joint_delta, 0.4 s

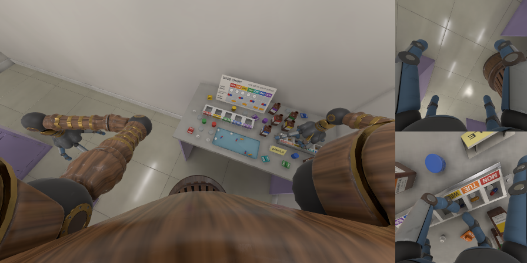R joints 94 94 -132 101 85 -48 15, 385 -691 28, 0 0 -100, 99 -13 0, 16, tips 0 -18 163, 145 0 159, 0 18 163, -145 0 158. L joints -7 48 87 105 -49 -102 42, 437 650 72, 0 0 -100, 69 -73 0, 195, tips 0 110 179, 110 0 179, 0 -110 179, -110 0 179. Torso joints 415. Camera 97 -7 838, 44 -3 -90, -8 -100 0

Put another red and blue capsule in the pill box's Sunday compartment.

R505513508518503493505508t500496500i502500498m500503500r500500500
